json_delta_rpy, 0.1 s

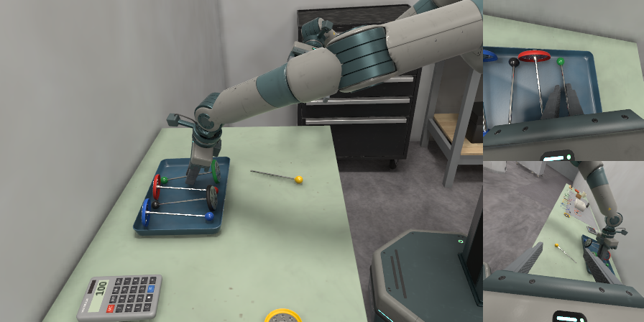R 552 86 188, 5 90 -43, 94 11 33, 105. L 855 309 29, 42 -26 -87, 16 -92 35, 17. Camera 508 1147 609, 20 -83 -52, -98 -19 -7

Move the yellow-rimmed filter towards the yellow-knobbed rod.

{"left": {"position": {"x": -2.9, "y": 1.8, "z": 7.3}}}
